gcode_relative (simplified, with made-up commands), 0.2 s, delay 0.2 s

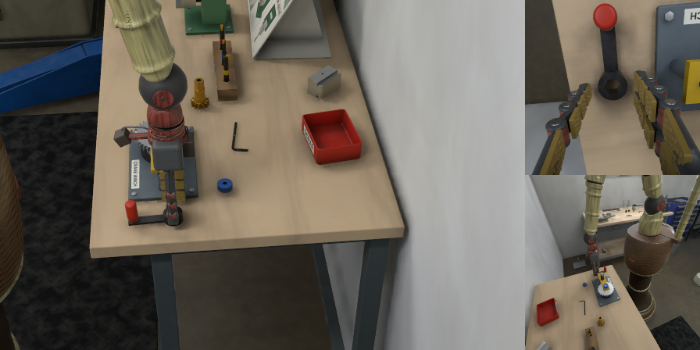R 462 -137 42, 0 1 -100, 39 92 1, 52. Camera 69 -1293 1181, 34 67 -66, 90 -44 1

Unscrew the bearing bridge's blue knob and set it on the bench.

G91 G1 X7.0 Y13.2 Z31.5 A-0.2 B0.2 C-16.1 S44.0
